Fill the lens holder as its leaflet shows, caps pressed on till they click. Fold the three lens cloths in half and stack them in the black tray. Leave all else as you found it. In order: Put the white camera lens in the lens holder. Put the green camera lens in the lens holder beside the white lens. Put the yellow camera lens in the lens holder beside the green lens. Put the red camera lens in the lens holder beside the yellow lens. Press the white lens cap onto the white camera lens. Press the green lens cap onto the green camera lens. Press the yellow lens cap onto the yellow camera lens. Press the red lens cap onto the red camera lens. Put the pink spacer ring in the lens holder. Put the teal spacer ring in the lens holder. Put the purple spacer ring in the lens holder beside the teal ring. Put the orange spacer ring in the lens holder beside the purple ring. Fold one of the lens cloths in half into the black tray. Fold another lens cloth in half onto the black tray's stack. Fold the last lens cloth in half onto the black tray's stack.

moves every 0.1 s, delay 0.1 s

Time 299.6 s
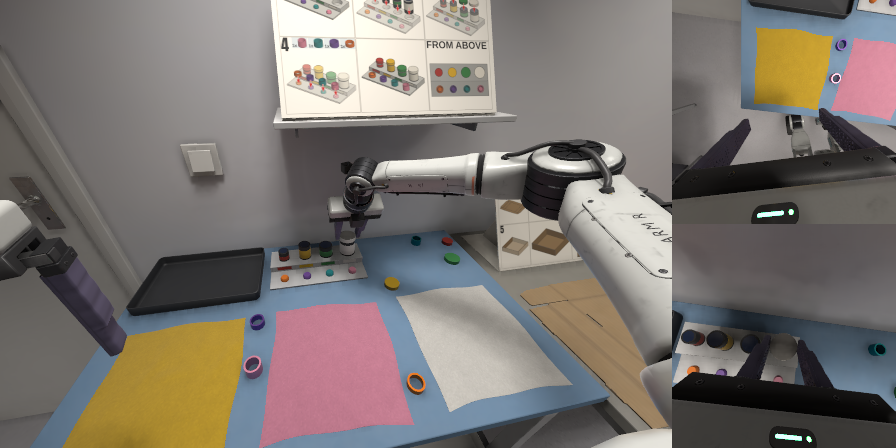C532 R511607397492587549599500516049e576534321 L425570281500600500591500542128e382515220 E475532

R500503500
hold
hold
hold
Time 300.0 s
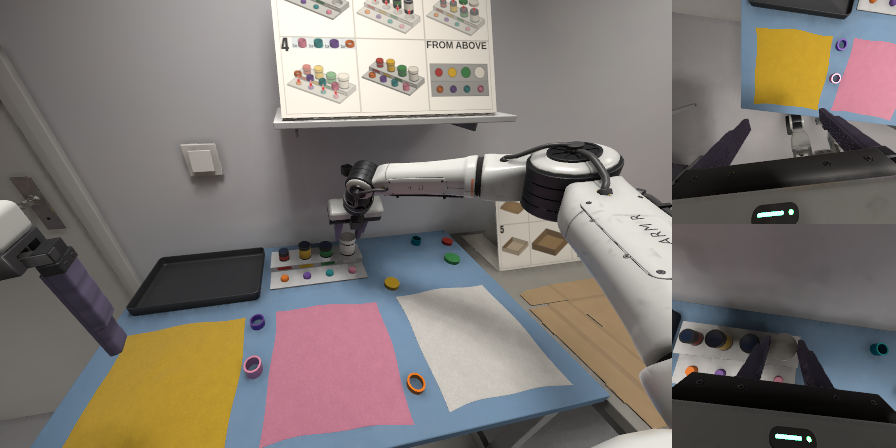C532 R511609397492587549599500516049e576534321 L425570281500600500591500542128e382515220 E475532

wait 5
R500501500
R500503500
hold
hold
R500504500
hold
hold
R500506500
hold
hold
hold
R500507500
R500508500
hold
hold
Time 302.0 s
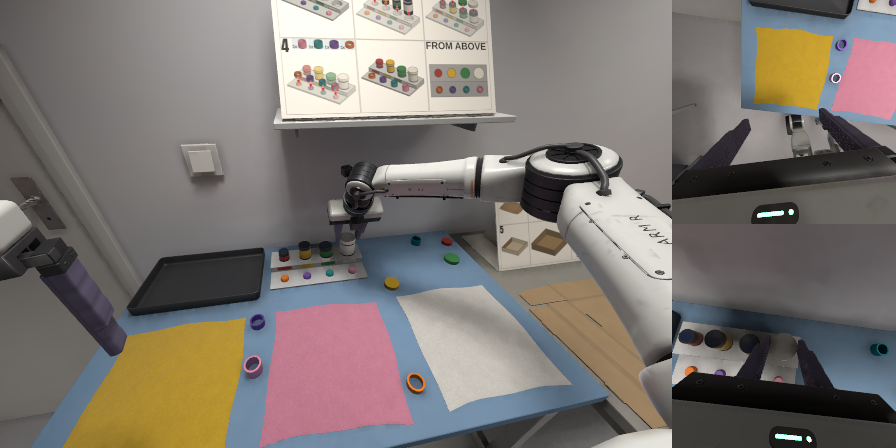C532 R511609397492586550599500516049e576535322 L425570281500600500591500542128e382515221 E475532

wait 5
R500508500
R500509500
hold
hold
R500510500
R500511500
hold
hold
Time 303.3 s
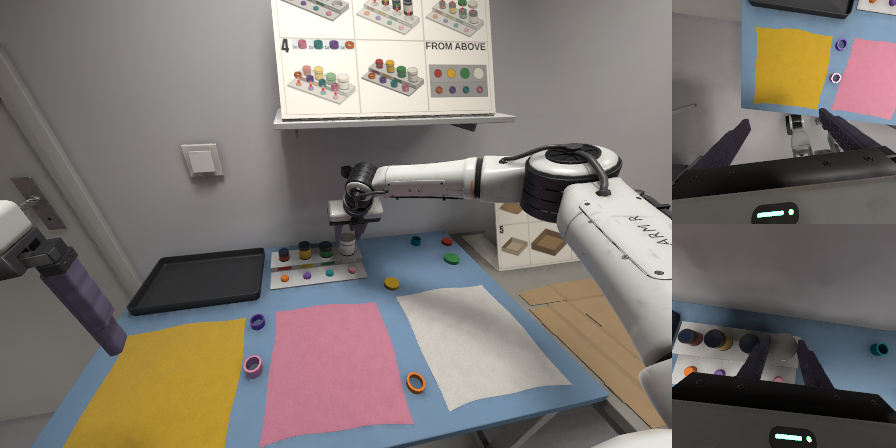C532 R511609397492586550599500516049e576535322 L425570281500600500591500542128e382515221 E475532

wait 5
R500507500
R500502500
R500499500
R500497500
R500495500
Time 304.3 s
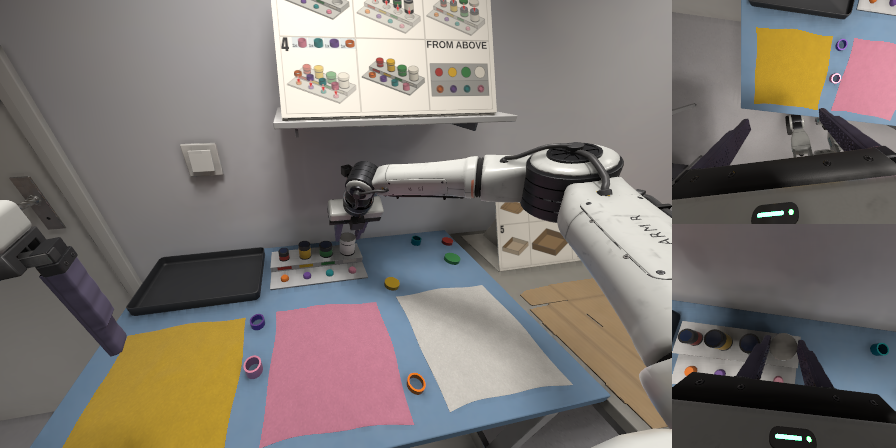C532 R511609397492587549599500516049e576534321 L425570281500600500591500542128e382515220 E475532

R500494500
hold
hold
hold
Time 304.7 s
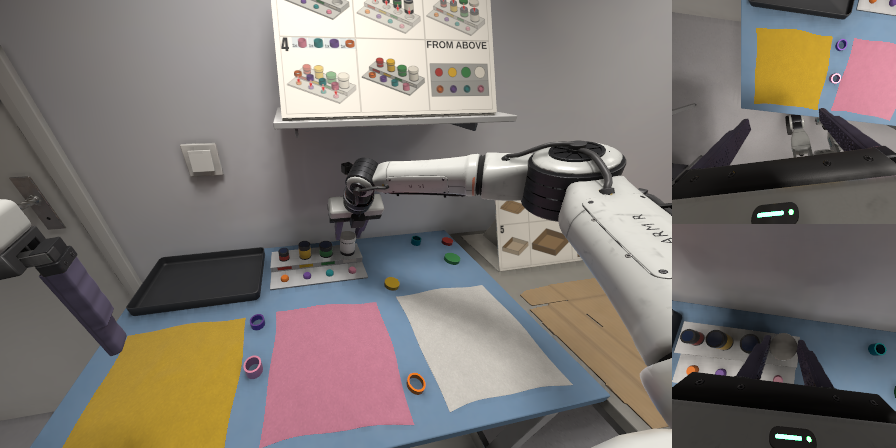C532 R511607397492587549599500516049e577534321 L425570281500600500591500542128e382515220 E475532

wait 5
R500502500
R500504500
R500505500
R500505500
R500505500
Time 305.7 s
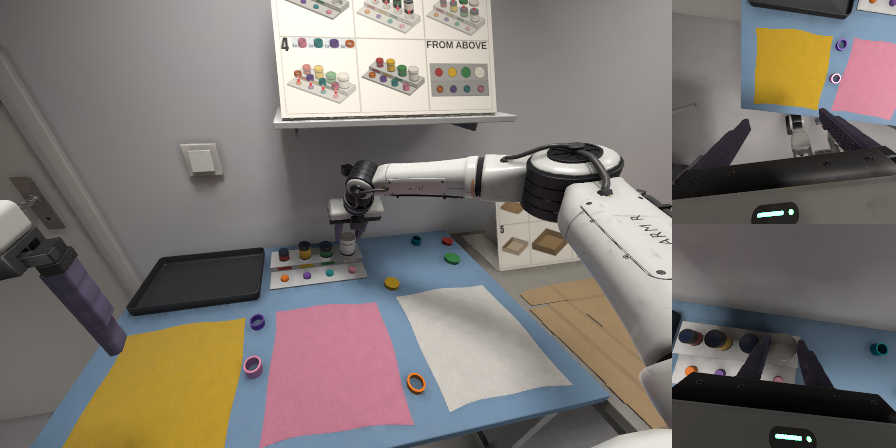C532 R511609397492587549599500516049e576535321 L425570281500600500591500542128e382515220 E475532

R500508500
R500511500
R500513500
R500515500
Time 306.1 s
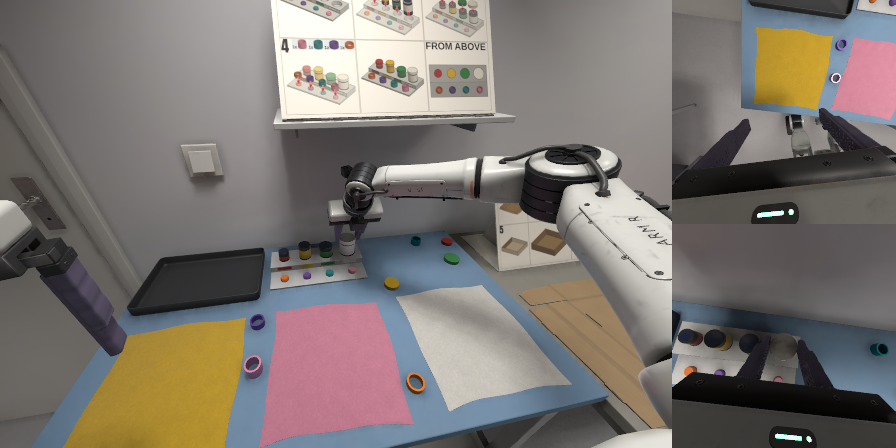C532 R511609398492586550599500516049e576535322 L425570281500600500591500542128e382515221 E475532

R501517500
hold
hold
hold
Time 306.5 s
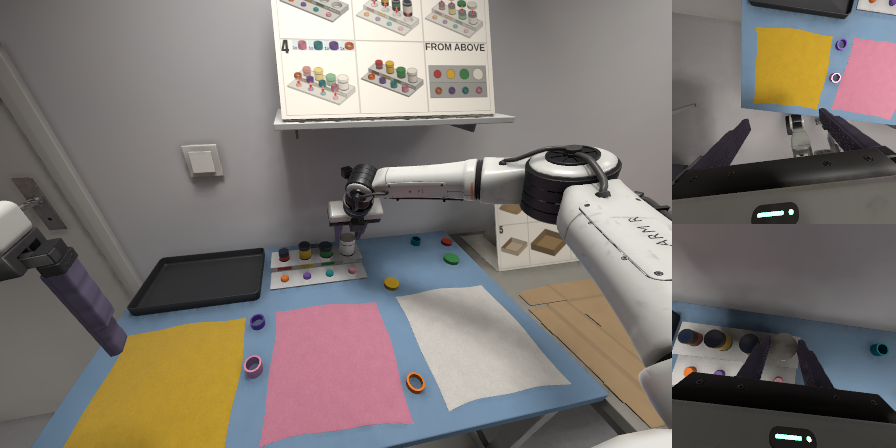C532 R511609398492586551599500516049e577535322 L425570281500600500591500542128e382515221 E475532

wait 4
R500509500
R500502500498499500511
R500501500
R500501500499500500500
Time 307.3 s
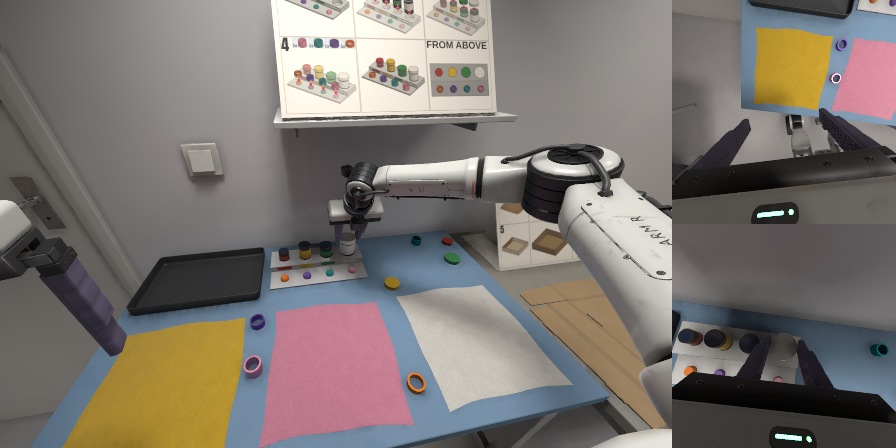C532 R511609397491586550599500517049e577535321 L425570281500600500591500542128e382515220 E475532

hold
hold
hold
hold
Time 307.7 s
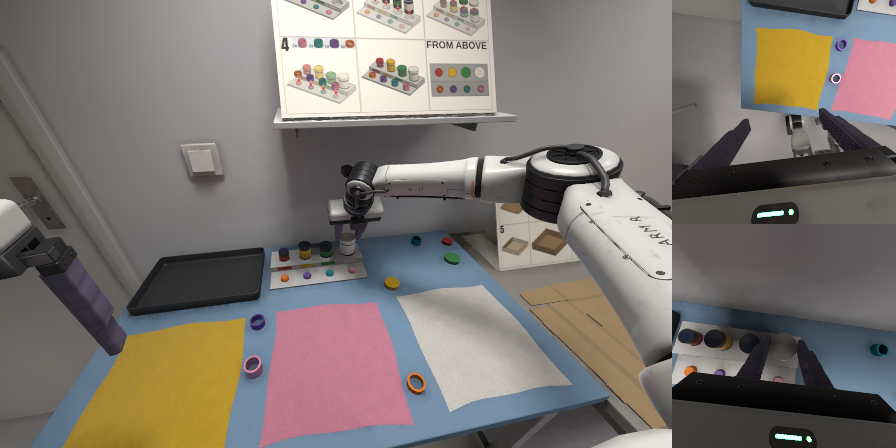C532 R511609397492586550599500516055e577535321 L425570281500600500591500542128e382515220 E475532

hold
R500499500
R500496500
R500492500
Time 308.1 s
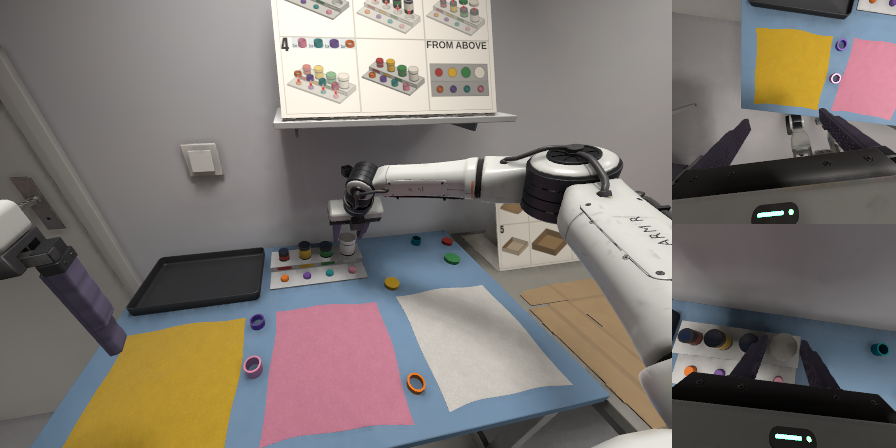C532 R511609397492587549599500516060e577535321 L425570281500600500591500542128e382515220 E475532

R500489500
R500487500
R500490500
R500494500
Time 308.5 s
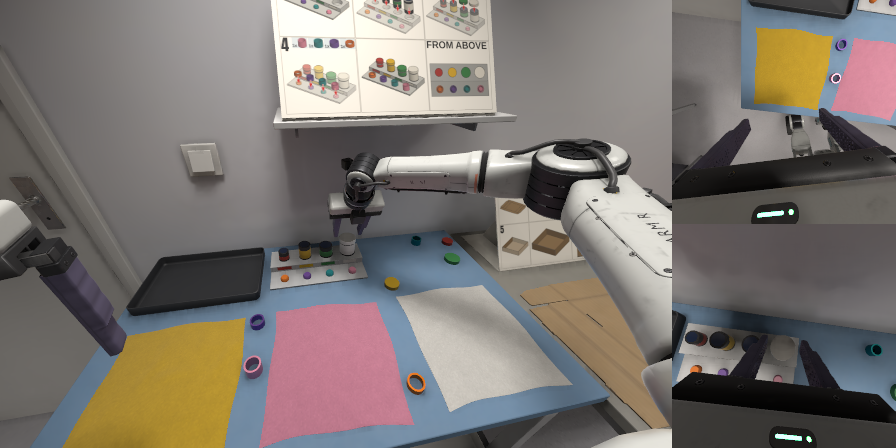C532 R511604397492586549599500516060e577533321 L425570281500600500591500542128e382515220 E475532

R500497500
hold
hold
hold
R504501500
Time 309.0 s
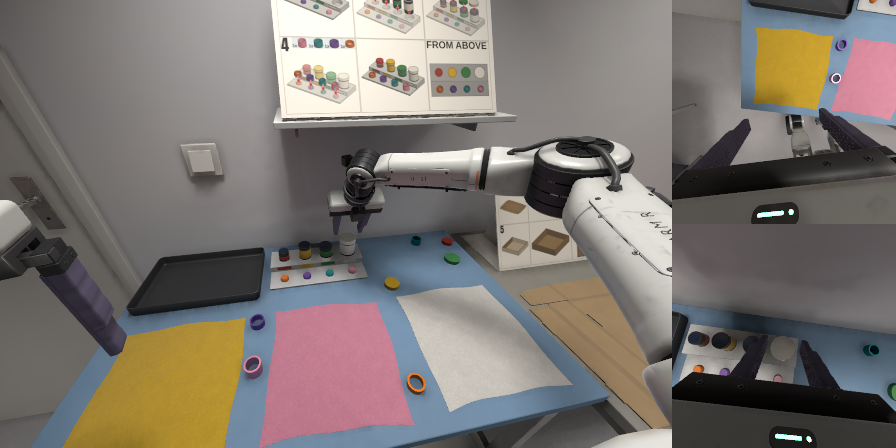C532 R511603397492587549599500516060e577533321 L425570281500600500591500542128e382515220 E475532

R511502499
R521502499e516497495
R530503499
R538503498
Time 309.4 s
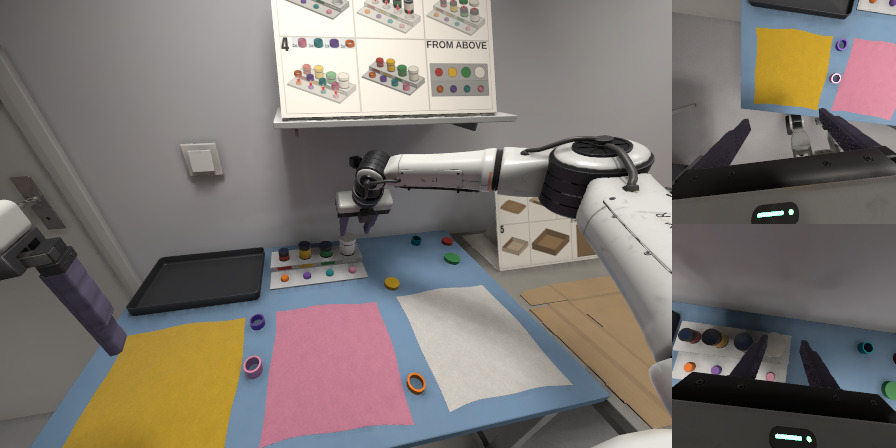C532 R517603397492586550599500516060e581532320 L425570281500600500591500542128e382515220 E475532

R544504498
R547505498
R547507498
R547508498
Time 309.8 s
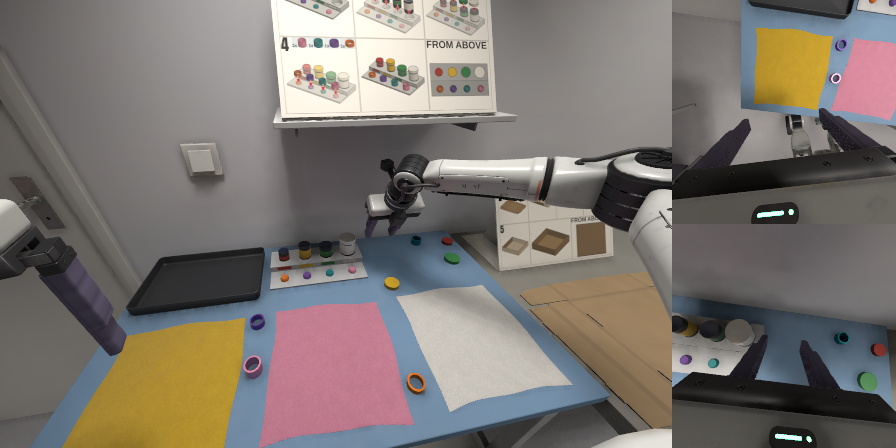C532 R537605396491586550599500517060e596534314 L425570281500600500591500542128e382515220 E475532

R547509498
R547510498
R547510498
R546510498
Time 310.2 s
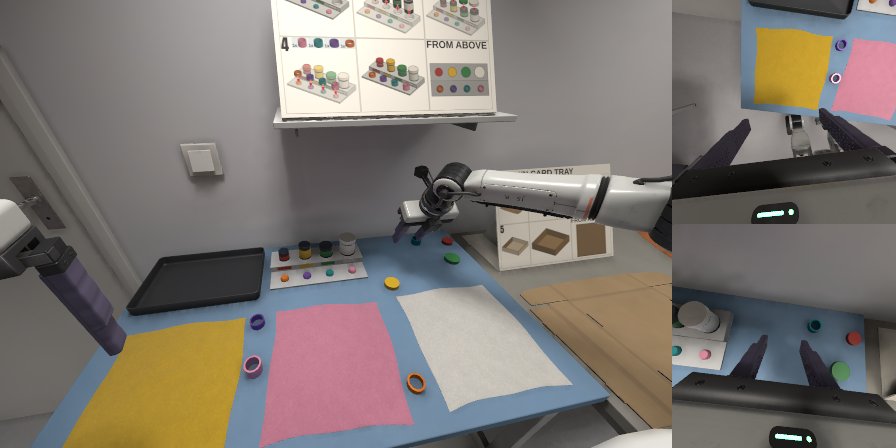C532 R560610395491586549599500517060e612540303 L425570281500600500591500542128e382515220 E475532

R546510498
R545509498
R543508499
R537508499
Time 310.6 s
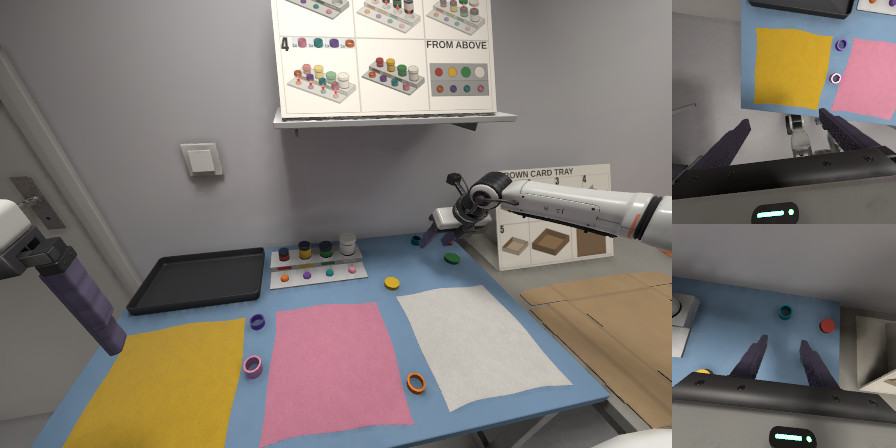C532 R579614394491586549599500517060e620544295 L425570281500600500591500542128e382515220 E475532

R531508499
R524506499
R518506499
R510509499
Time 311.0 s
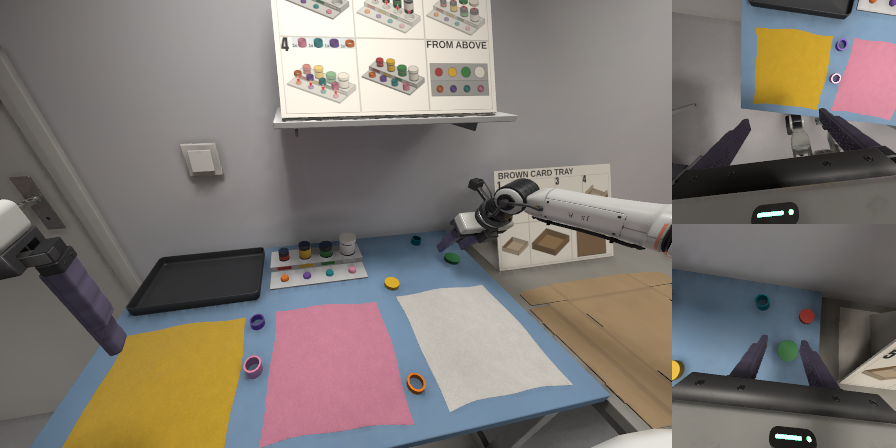C532 R590616393491587549599500516060e622545291 L425570281500600500591500542128e382515220 E475532

R506513500
R503516500
R500515500
R500512500
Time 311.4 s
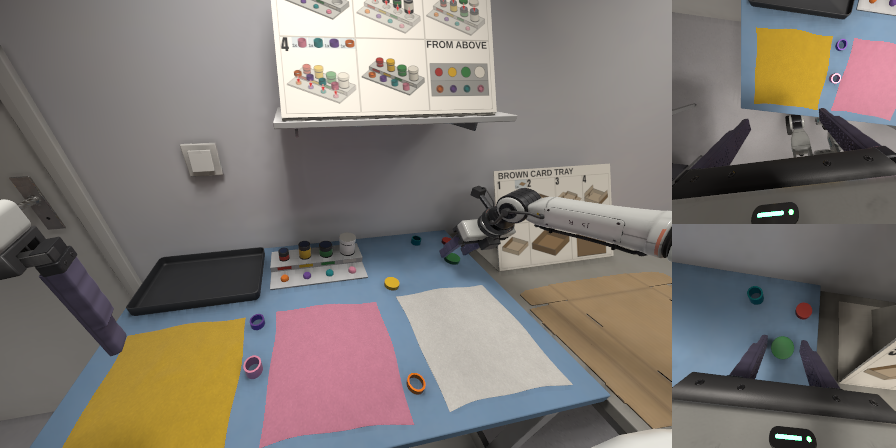C532 R592623393492587549599500516060e622546291 L425570281500600500591500542128e382515220 E475532

R500507500
R500504500
hold
hold
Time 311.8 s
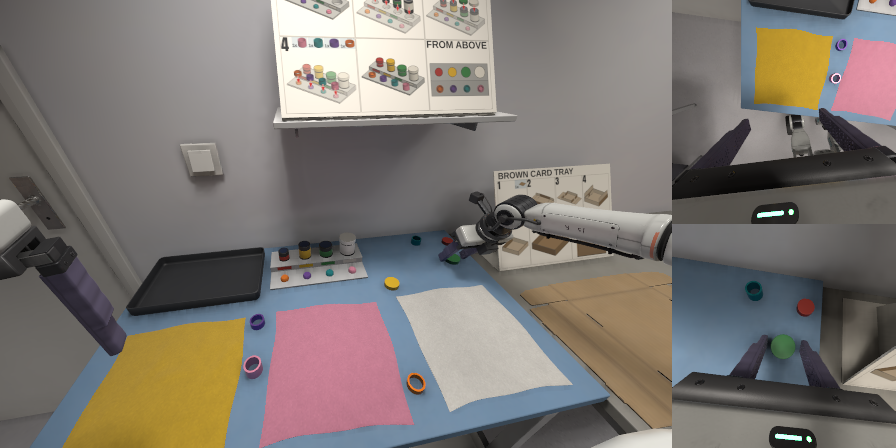C532 R592625393492587549599500516060e622546292 L425570281500600500591500542128e382515220 E475532

R500500500500500500460
R500500500500500500460
R500500500500500500460
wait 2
R500500500500500500460
R500500500500500500490
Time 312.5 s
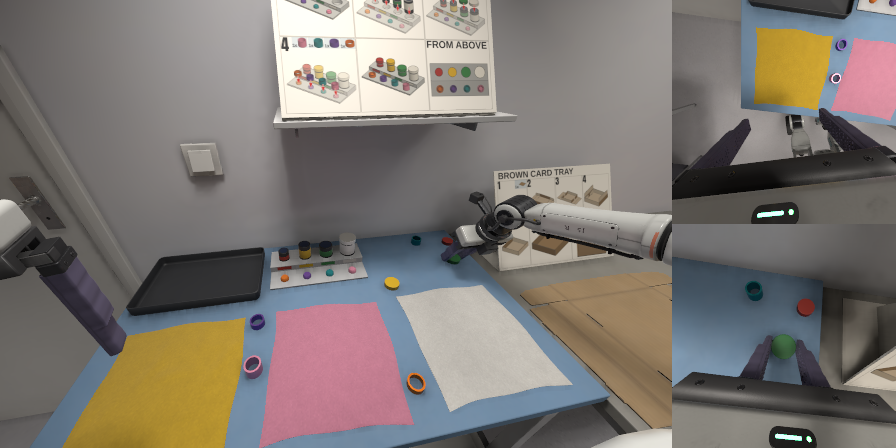C532 R592625393492587549599500516044e622546292 L425570281500600500591500542128e382515220 E475532

R500500500500500500490
R500499500500500500490
Re499497501
hold
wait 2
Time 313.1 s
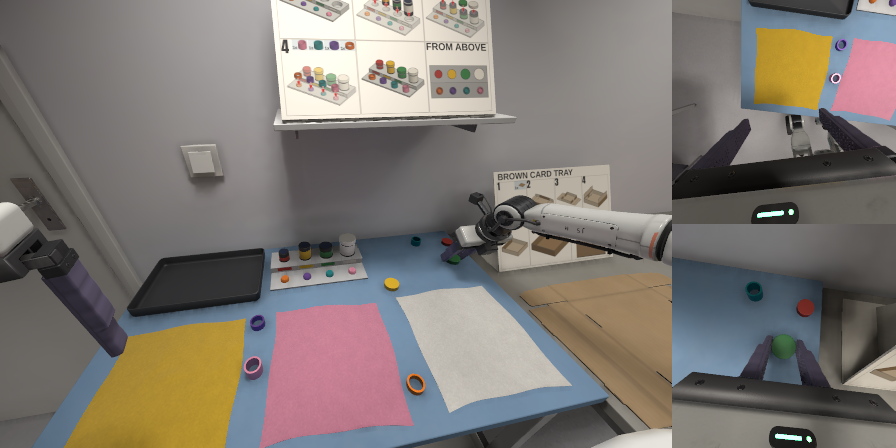C532 R592626393492587549599500516044e622546292 L425571281500600500591500542128e382515220 E475532

hold
R500500500
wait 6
R500496500
R500491500
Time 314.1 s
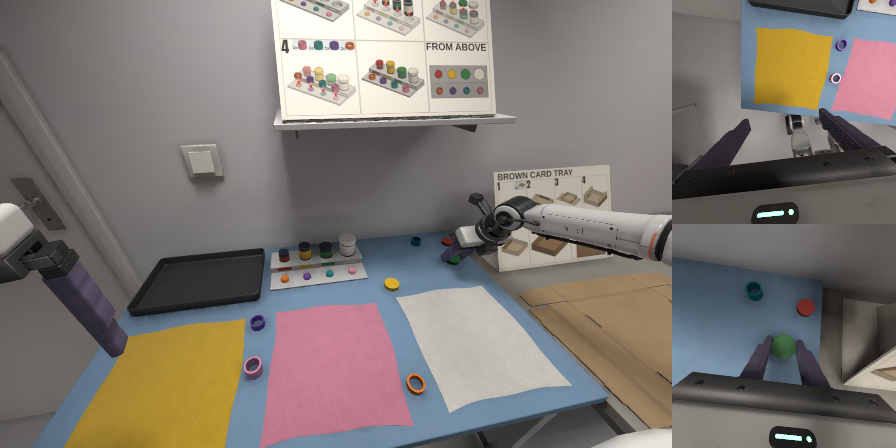C532 R592625393492587549599500516044e622546292 L425571281500600500591500542128e382515220 E475532

R499485500
R498482500
R496485499
R492489498
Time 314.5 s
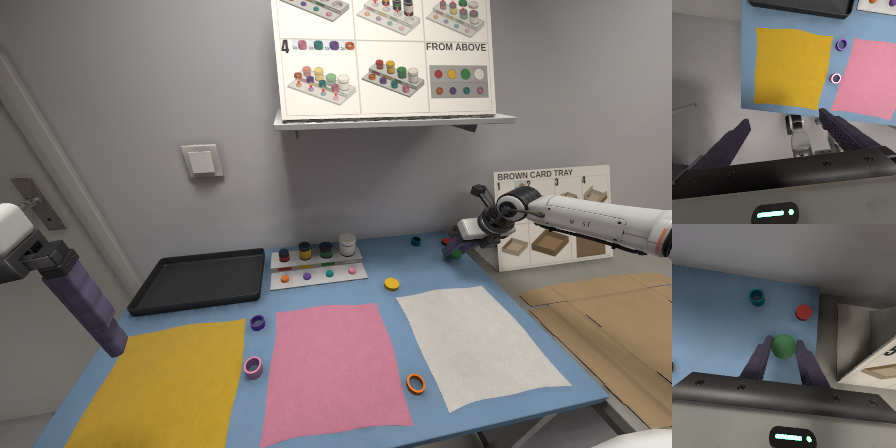C532 R591619393492587549599500516044e623546291 L425571281500600500591500542128e382515220 E475532

R486493497
R479495496
R470495494
R463495493
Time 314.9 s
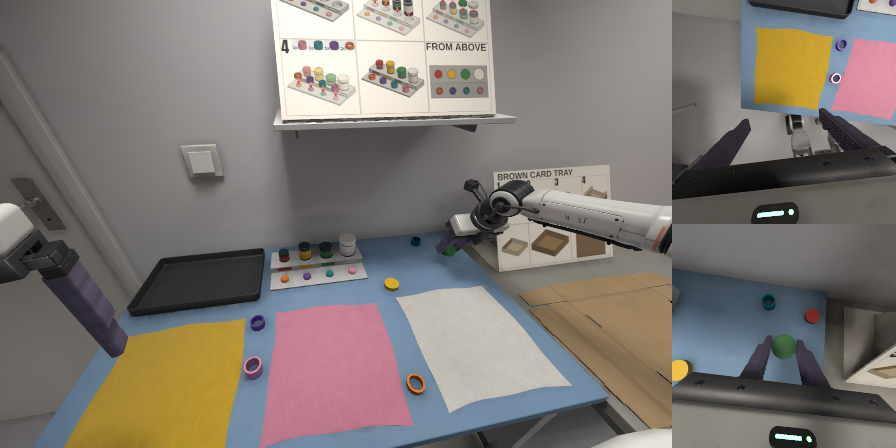C532 R582616391492587549599500516044e622545292 L425571281500600500591500542128e382515220 E475532

R458495492e490493512 Le501500500
R457495491e488491514
R457493492
R457495491
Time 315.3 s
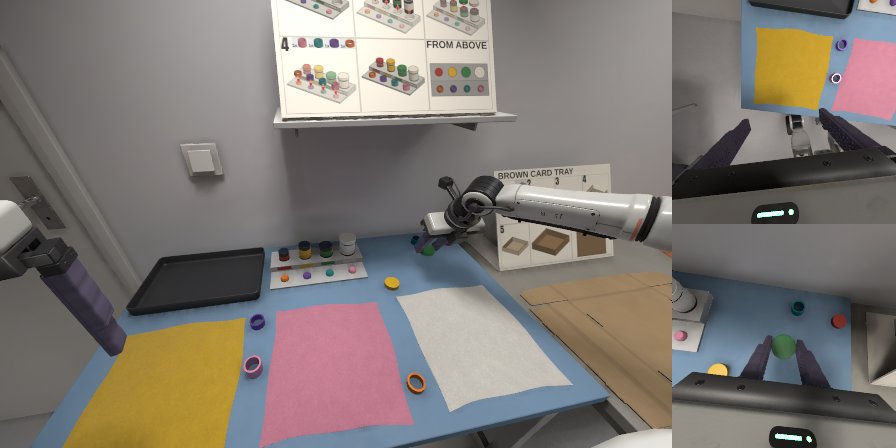C532 R564612388492586550599500516044e617541298 L425570281500600500591500542128e382515220 E475532

R456495492
R456495492
R456495492
R456496492e475489519
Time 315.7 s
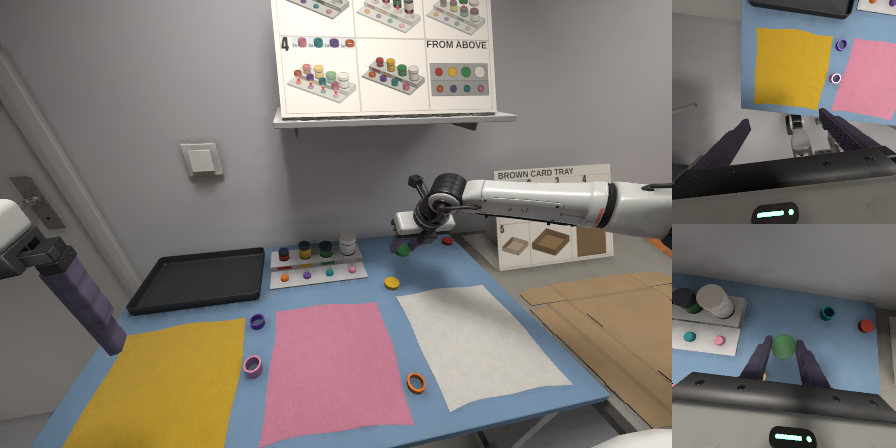C532 R544610384492587549599500516044e609538306 L425570281500600500591500542128e382515220 E475532

R455497494
R455497496
R455499497
R455499499
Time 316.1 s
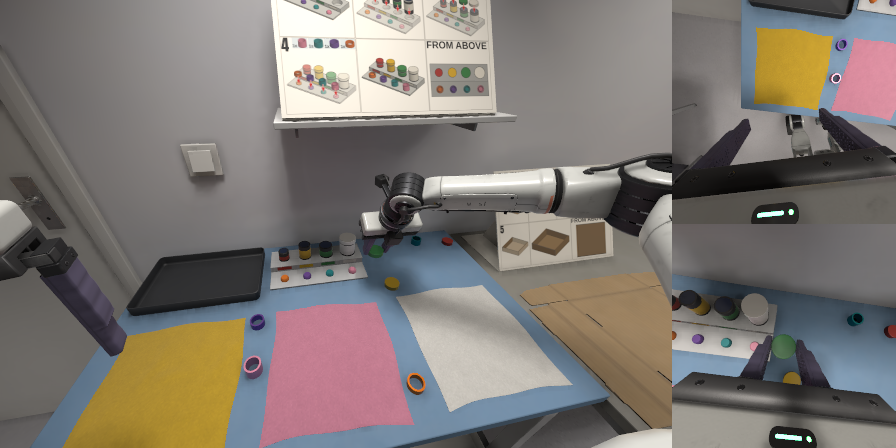C532 R524609382492587549599500516044e595535314 L425570281500600500591500542128e382515220 E475532

R457500499
R459499500
R463500499e467495510
R468500499
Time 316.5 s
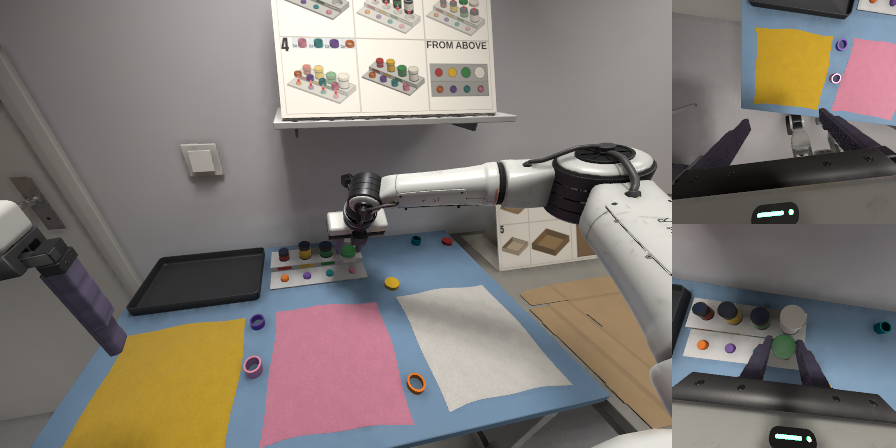C532 R508609382492587549599500516044e583534319 L425570281500600500591500542128e382515220 E475532

R475499500
R481500500
R487500500
R492500500
